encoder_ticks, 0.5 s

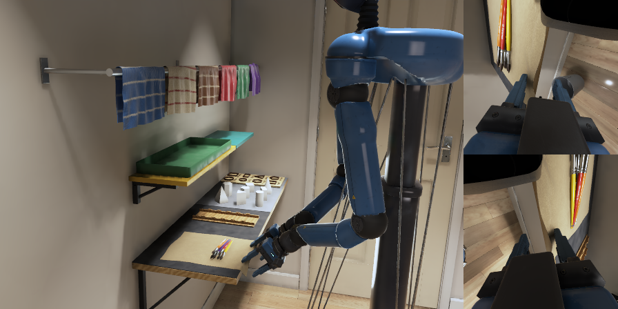R joints -58 -18 89 -54 -54 -5, 365 -39 748, 77 -1 -64, 64 -2 77, 54. L joints -45 -25 93 -53 -41 -13, 368 95 748, 77 -2 -64, -64 1 -77, 54. Torso joints 723. Base. Camera 106 1441 1468, 24 -95 -22, -97 -25 2
1393,1847,3057,1435,1434,1996,54,1538,1769,3108,1443,1578,1898,54,723,0,0,2048

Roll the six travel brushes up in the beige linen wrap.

1428,1844,3098,1467,1437,1932,19,1571,1771,3146,1493,1575,1816,19,723,0,0,2048
